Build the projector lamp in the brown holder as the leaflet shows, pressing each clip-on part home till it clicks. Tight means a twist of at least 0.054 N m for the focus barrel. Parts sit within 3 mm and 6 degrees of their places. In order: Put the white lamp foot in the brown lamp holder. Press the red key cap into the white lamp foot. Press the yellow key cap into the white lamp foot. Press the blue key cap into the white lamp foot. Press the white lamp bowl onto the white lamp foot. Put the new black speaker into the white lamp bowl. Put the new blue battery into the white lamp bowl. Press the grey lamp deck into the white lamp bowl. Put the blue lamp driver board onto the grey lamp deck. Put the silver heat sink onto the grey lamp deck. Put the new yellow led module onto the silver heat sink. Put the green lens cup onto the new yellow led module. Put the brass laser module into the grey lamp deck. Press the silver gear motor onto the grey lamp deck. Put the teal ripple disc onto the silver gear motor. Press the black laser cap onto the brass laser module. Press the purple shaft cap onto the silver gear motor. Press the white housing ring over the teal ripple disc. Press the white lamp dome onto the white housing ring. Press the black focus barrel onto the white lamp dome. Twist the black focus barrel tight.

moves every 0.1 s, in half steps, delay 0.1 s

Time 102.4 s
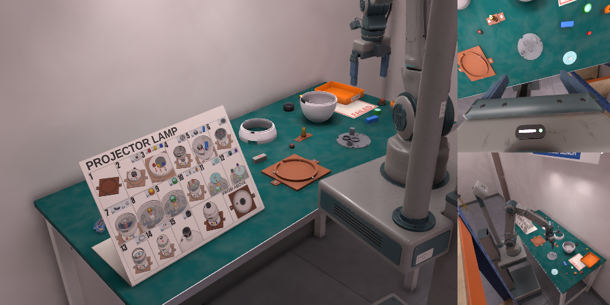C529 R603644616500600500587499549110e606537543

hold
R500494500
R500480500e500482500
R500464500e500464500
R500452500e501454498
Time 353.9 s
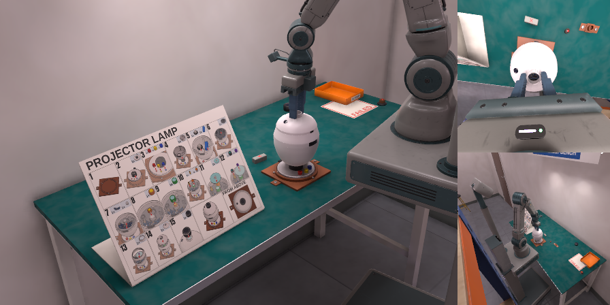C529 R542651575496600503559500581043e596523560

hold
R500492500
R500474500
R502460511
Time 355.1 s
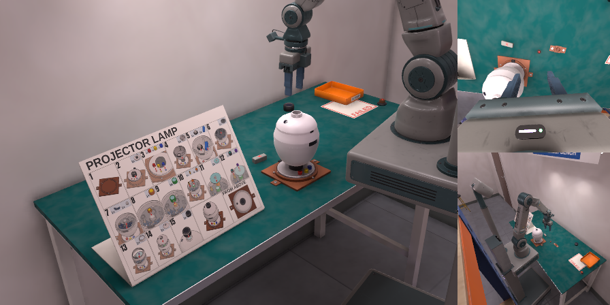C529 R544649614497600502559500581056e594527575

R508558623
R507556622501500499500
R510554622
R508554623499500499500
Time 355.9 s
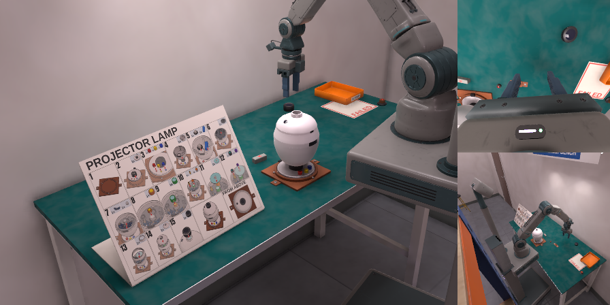C529 R548672665499600500559500581056e586554613

R507560608
R505556594
R503548577500500500500
R502536558
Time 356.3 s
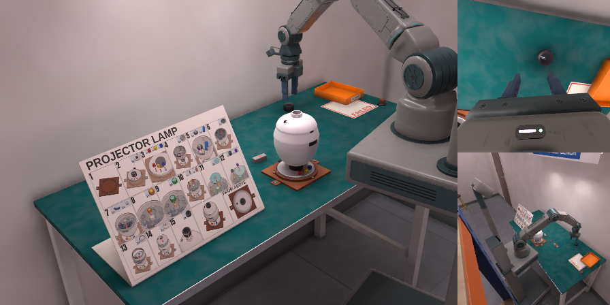C529 R550684685500600500559500581056e585572625

R500526541
R501516524
hold
hold
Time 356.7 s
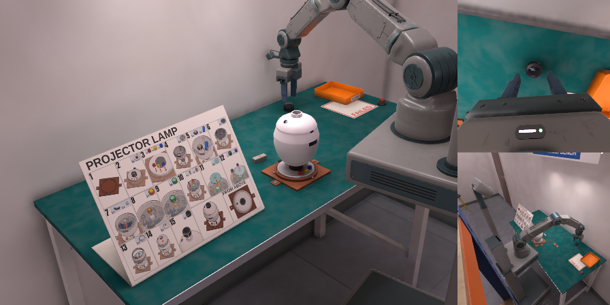C529 R550688691500600500559500581056e585579628

hold
hold
R499514501
R497528503
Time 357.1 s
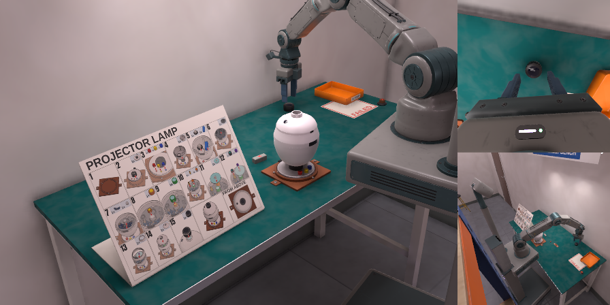C529 R550690691500600500559500581056e584580629

R499536501
R501532501
R500522500
R500514500
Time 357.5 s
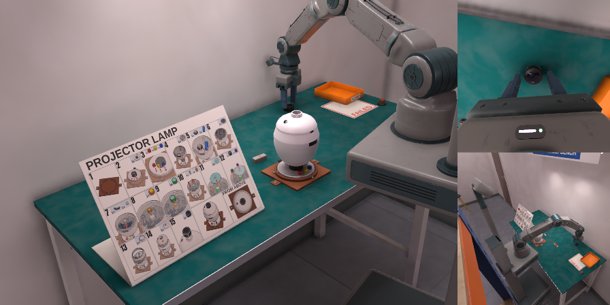C529 R550695692500600500559500581056e584584630

hold
R500502500
R500500500500500500480
hold
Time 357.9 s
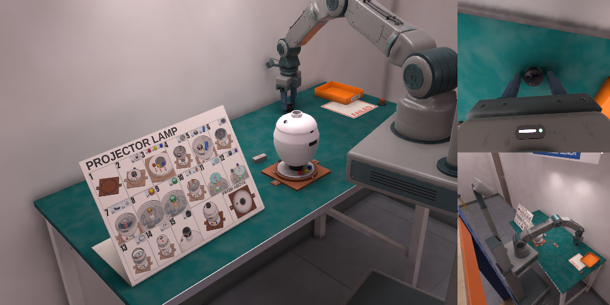C529 R550696692500600500559500581039e583585630

hold
hold
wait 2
R500482497500498500500
R500464492500494500500
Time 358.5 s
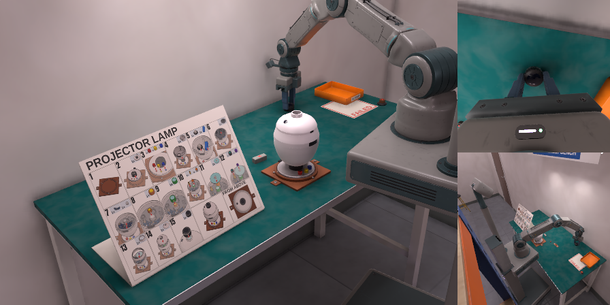C529 R550694692500600500558500581039e584584630

R500448470500480500500
R496440446500462500500
R493432419500442500500
R492430398500428500500
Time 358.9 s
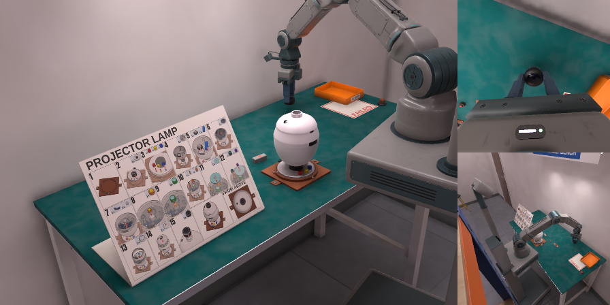C529 R549683681500600500536499593039e586569624

R493432387499420499500
R494434382499418499500
R493436381497416500500
R492438379497414500500
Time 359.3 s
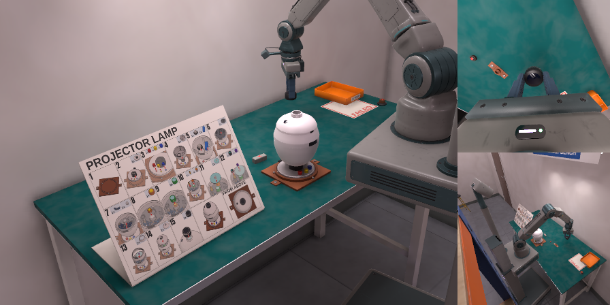C529 R548669657500600501478499597039e592550612

R490442378499414499500
R492444377499414499500
R492442377497414500500
R490442378497414500500
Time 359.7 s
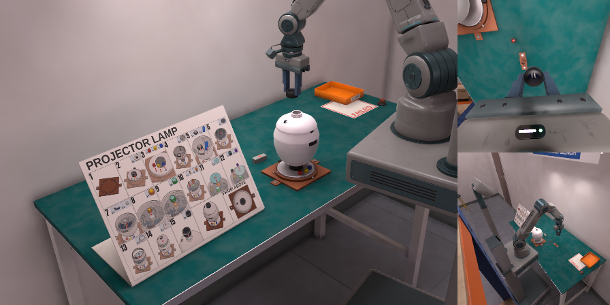C529 R546657631501600501425500566039e599537598

R490440378497414500500
R490440378497414500500
R490444378497414500500
R490452378497414500500
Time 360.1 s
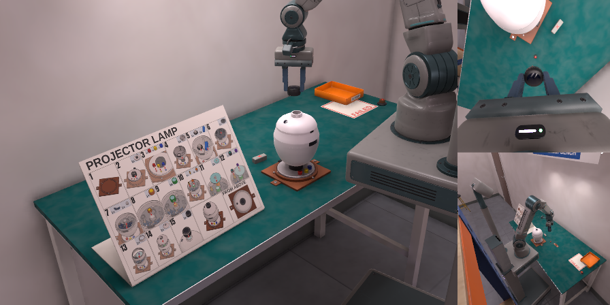C529 R544645606501600501400500509039e605527583

R491472382497416500500
R493490389497422500500
R492502406497434500500
R491506423497446500500
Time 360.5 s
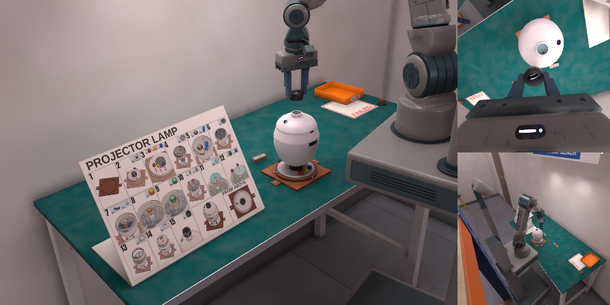C529 R543642583501600501411501455039e606524574

R495506445499462501500
R497506462499474501500e497502506
R498502480
R499500496499496499500
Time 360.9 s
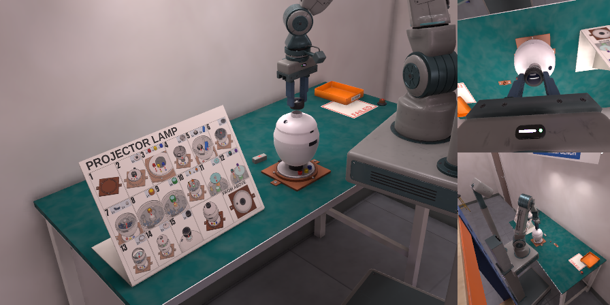C529 R542643575500600500422501437039e606524574

hold
hold
R499506499501500501500
R499512499503500503500
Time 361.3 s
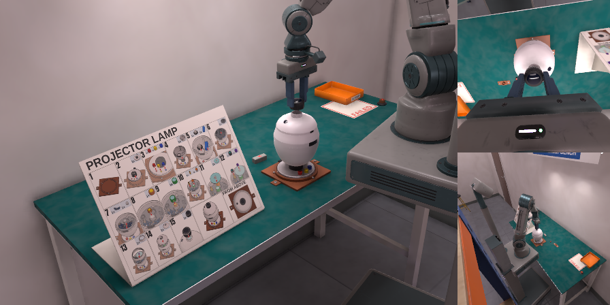C529 R542643575501600501423501437039e605524575

R500514497
R503514500
R501512501
R499510501
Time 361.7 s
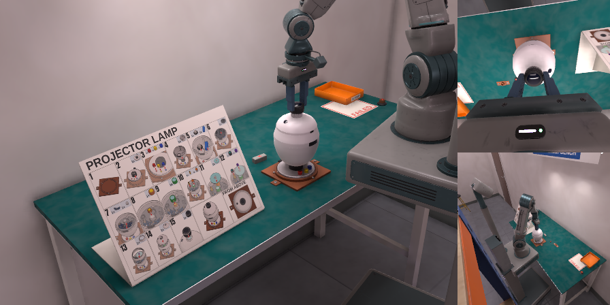C529 R542646574500600501423501437039e604525576

R500510500
R500508500
R500504500
hold
hold
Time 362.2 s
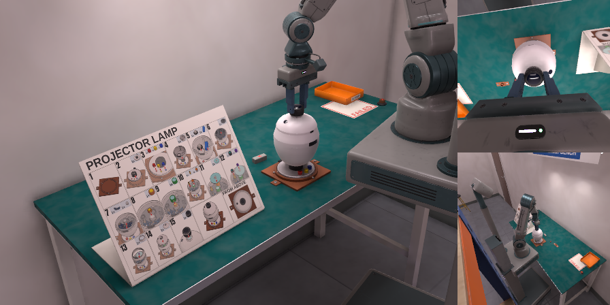C529 R542647574500600501423501437039e603525577

R500504500499524501500
R500504500499552501500
R500504500500582500500
R500504500500604500500
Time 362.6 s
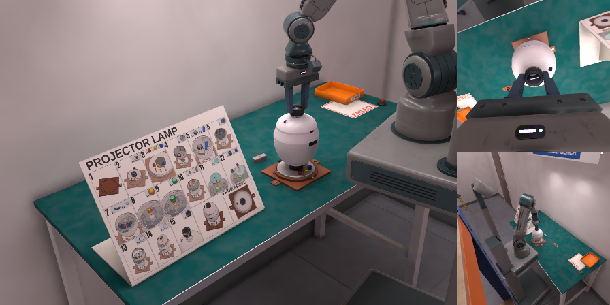C529 R542647574499600501406500466039e602525574

R499504501499616501500
R499504501499620501500
R499504501500620500500
R500504500500620500500
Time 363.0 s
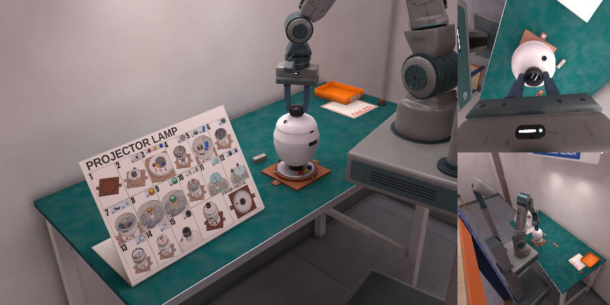C529 R542647574499600501412499547039e600524568

R500504500500620500500
R501504501500620500500
R501504501500620500500
R501504501499620501500
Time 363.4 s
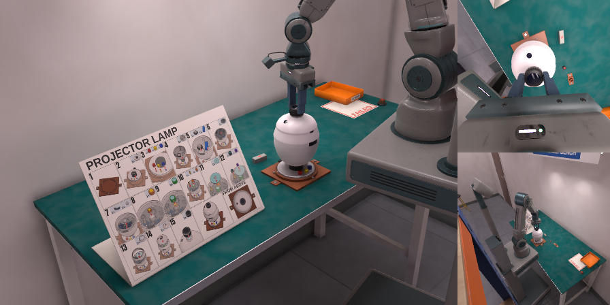C529 R542647574499600501489499599039e599523564

R501504501499620501500
R501504501500620500500
R500504500500620500500
R500504500500618500500
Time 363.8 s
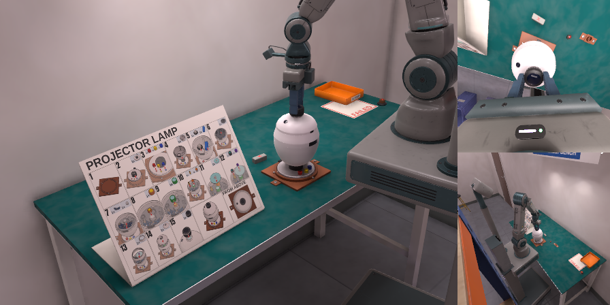C529 R542647575499600501560499580039e598523562

R500504500499618501500
R500504500499620501500
R501504499499620501500
R501504499499620501500
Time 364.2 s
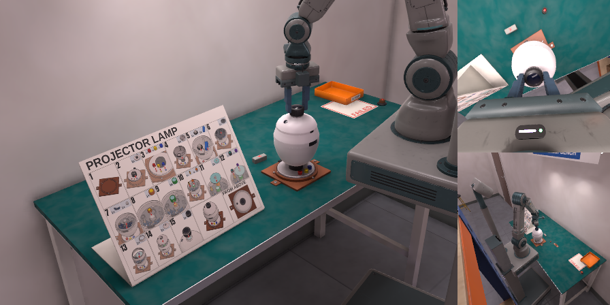C529 R542648575499600501600501507039e598523559

R500504500499620501500
R500504500500620500500
R500504500500618500500
R500504500499614501500
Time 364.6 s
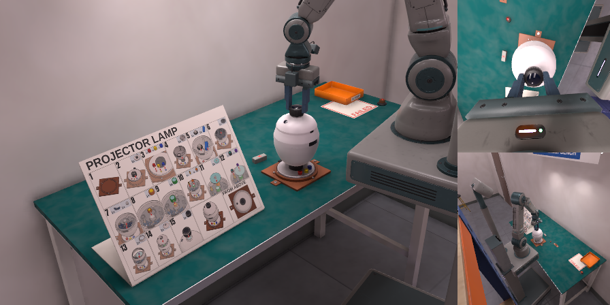C529 R542648575500600501571501429039e597523557

R500504500499596501500
R500504500500572500500
R500502500500540500500
R500500500500514500508
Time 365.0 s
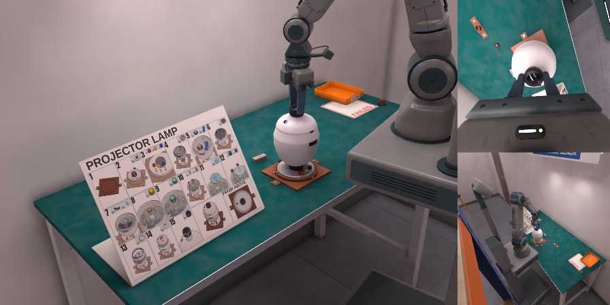C529 R542648575499600501525501403039e597523556

hold
hold
hold
hold
hold
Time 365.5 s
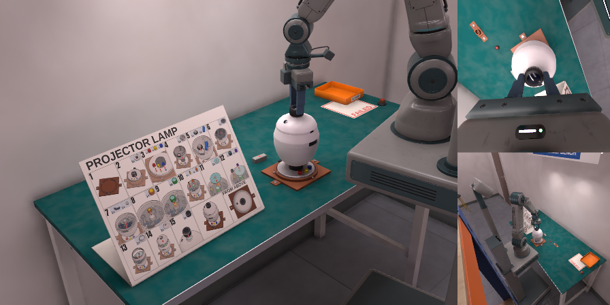C529 R542648575499600501525501403047e597523556

R500500500500496500500
R500500500500476500500
R500500500500450500500
R500500500500420500500e505500514
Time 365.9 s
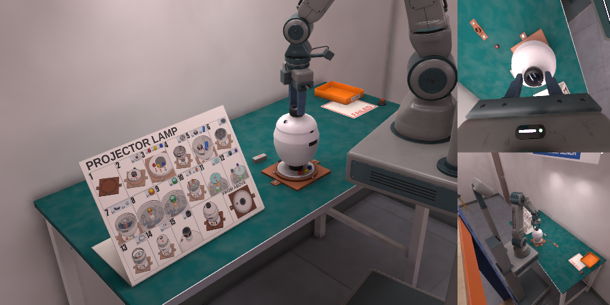C529 R542648574499600501536501407047e597523556

R500500500500396500500
R500500503500386500500
R500500500501382499500
R500500500501382499500
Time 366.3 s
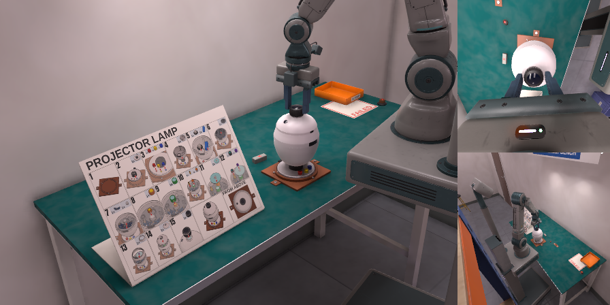C529 R542648575499600501590501456047e598523559

R500500500500382500500
R500500500500382500500
R500500500500382500500
R500500500501382499500
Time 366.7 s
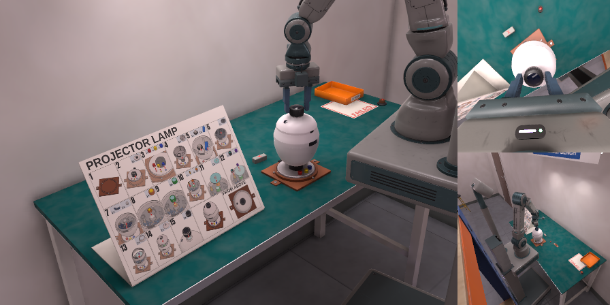C529 R542648574499600501592501539047e598523561

R500500500501382499500
R500500500501382499500
R500500500500382500500
R500500500500382500500
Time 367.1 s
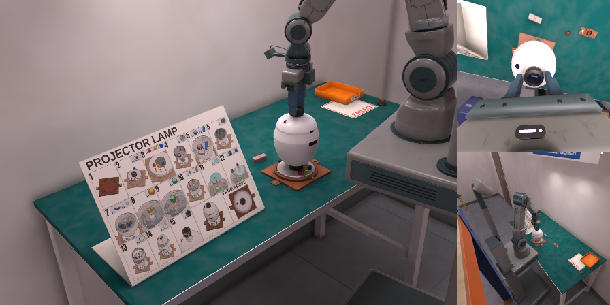C529 R542648574499600501530499595047e599523563

R500500500501382499500
R500500500501382499500
R500500500501382499500
R501500501501382499500
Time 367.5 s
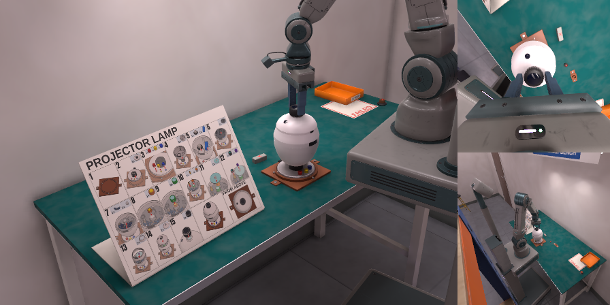C529 R542648575499600501439498579047e600523566

R503500500500382500500
R500500500500382500500e509504527
R500500500501384499500
R500500500501384499500
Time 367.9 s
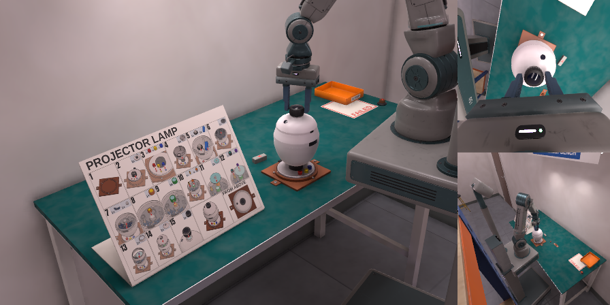C529 R542648574499600501401499516047e601524571

R500500500500386500500
R500500500500406500500
R501500501500432500500
R500500500500462500500
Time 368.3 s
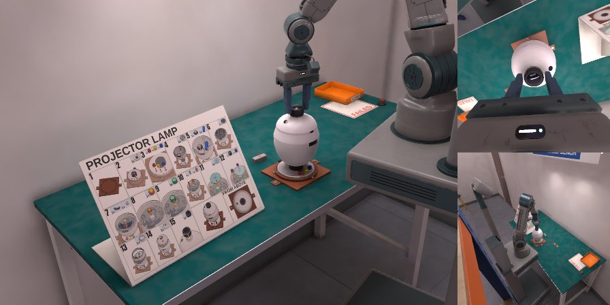C529 R542648575499600501416500445047e602525576

hold
hold
hold
R500500500500500500497
hold
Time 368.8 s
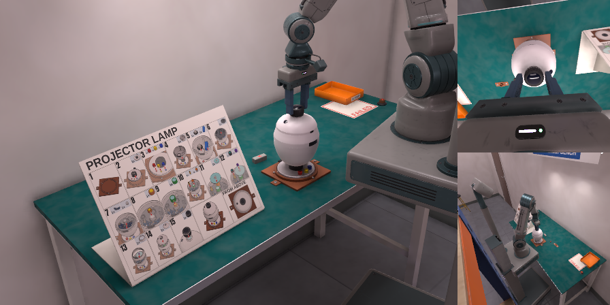C529 R542648575499600501423500437047e602525576

hold
R500500500500502500497
hold
R500500500500500500497
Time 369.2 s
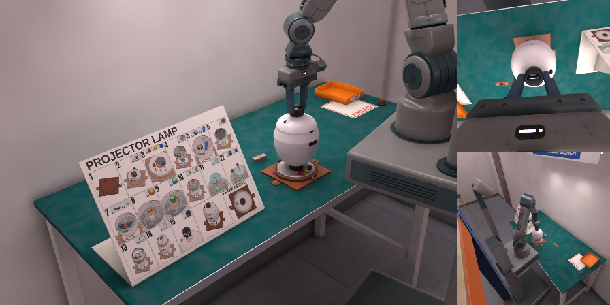C529 R542648575499600501422500437041e602525576

hold
R500500500500500500497
hold
hold
R500500500500512500500
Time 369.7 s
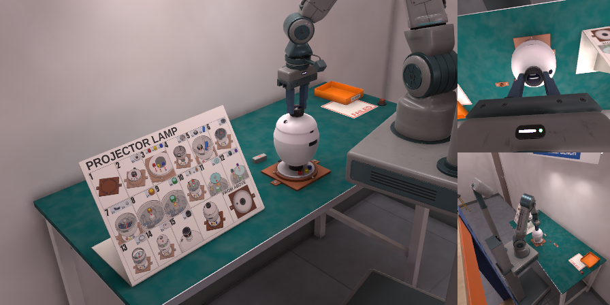C529 R542648574499600501422500437039e602525576

R500500500500536500500
R500500500500566500500
R501500499500594500500
R500500500500610500500
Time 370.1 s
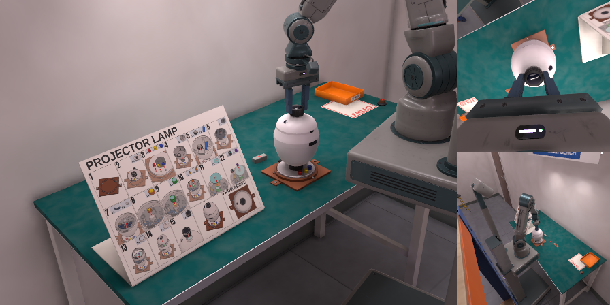C529 R542648574499600501401500486039e601524573

R500500500499616501500
R500502500499618501500
R500502500500618500500
R500502500500618500500
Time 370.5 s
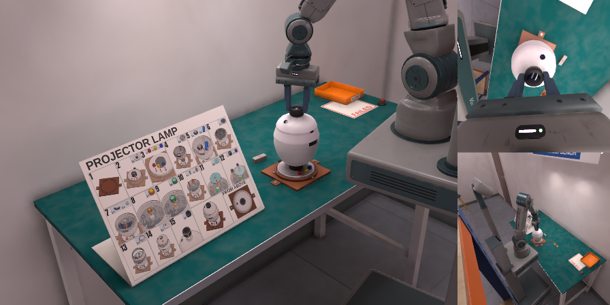C529 R542648574500600501418499557039e600524568

R500502500499618501500
R500502500499618501500
R500502500500618500500
R500502500500618500500
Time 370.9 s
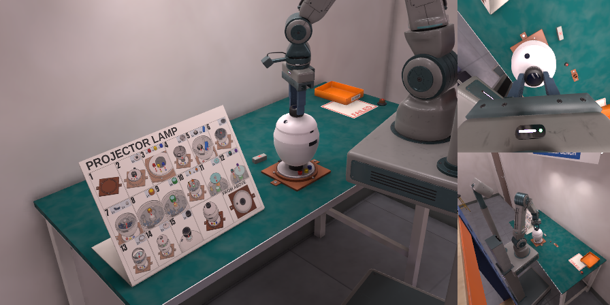C529 R542648574499600501490499599039e599523564

R500502500500618500500
R500502500500618500500
R500502500500618500500
R500502500500618503500
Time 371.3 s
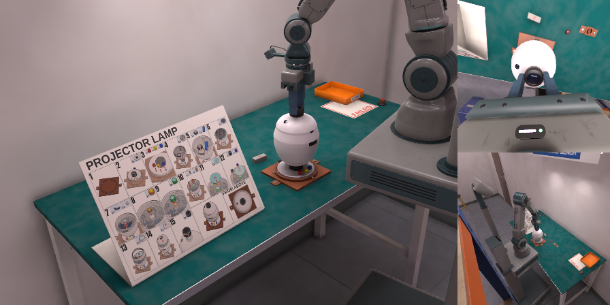C529 R542648574500600501576500565039e598523561

R500502500500618503500
R500502500500618500500
R500502500499618501500
R500502500499618501500
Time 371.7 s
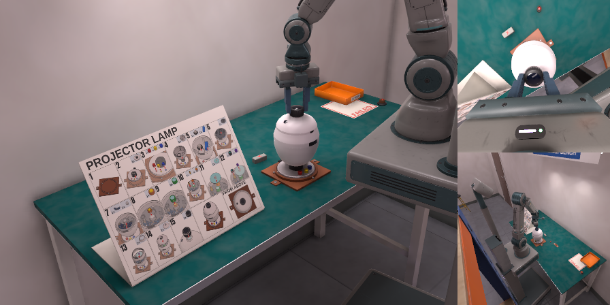C529 R542648574499600501600501495039e597523559

R500502500499618501500
R500502500500618500500
R500502500500616500500
R500502500500604503500
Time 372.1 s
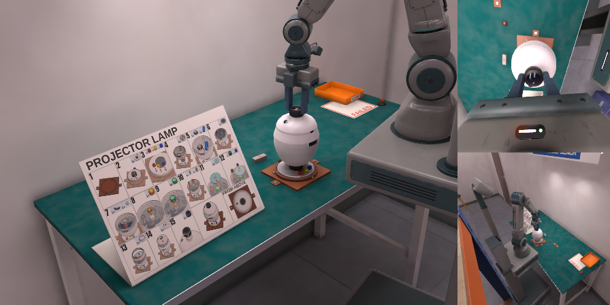C529 R542648574500600501562501422039e596523557

R500502500500582503500
R500500500500552500500e503500503
R500500500500524500500
R500500500500506500508
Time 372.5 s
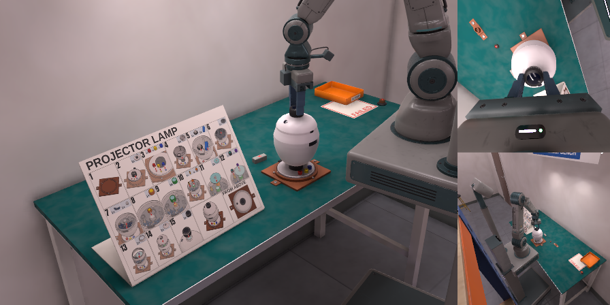C529 R542648574499600501524501403043e597523556

hold
hold
hold
R501500501500488500500
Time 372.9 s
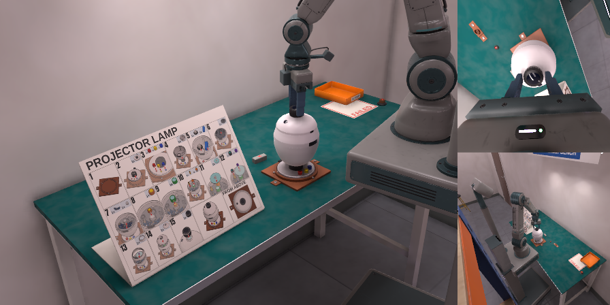C529 R542648574500600501525501403047e596523556

R501500501500464500500
R500500500500434500500
R500498500500406500500
R500498500500390500500
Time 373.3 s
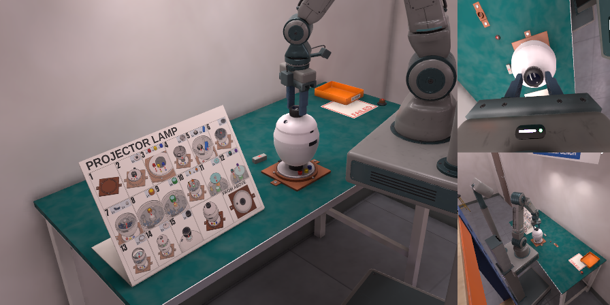C529 R542648574499600501564501423047e597523557

R500500500500384500500
R500500500501382499500
R500500500501382499500
R500500500500382500500
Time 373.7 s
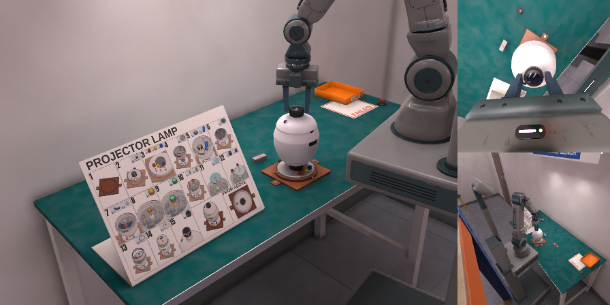C529 R542648574500600501600501497047e597523559

R500500500500382500500
R500500500500382500500
R500500500501382499500
R501500501501382499500
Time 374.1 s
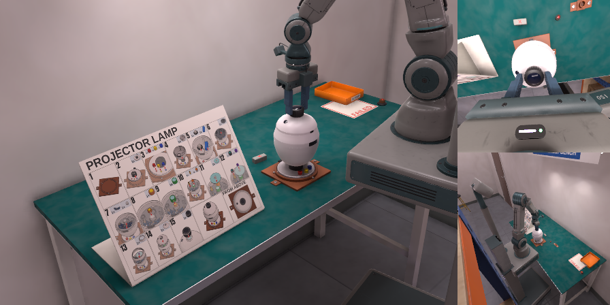C529 R542648574499600501568500574047e598523561

R501500501500382500500
R500500500499382499500
R500500500501382499500
R500500500501382499500
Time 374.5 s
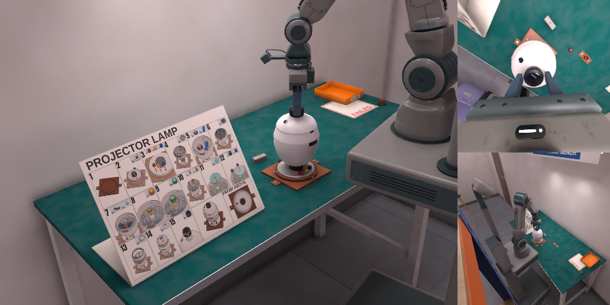C529 R542648575499600501488499599047e599523564

R501500499500382500500
R500500500500382500500e505502523
R500500500501382499500
R501500501501382499500
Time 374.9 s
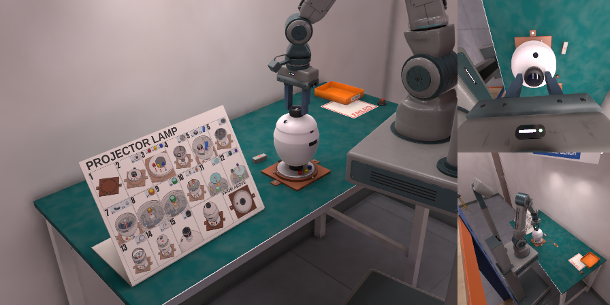C529 R542648574499600501417499556047e600524568

R500500500500382500500
R500500500500384500500
R500500500500382500500
R500500500500394500500
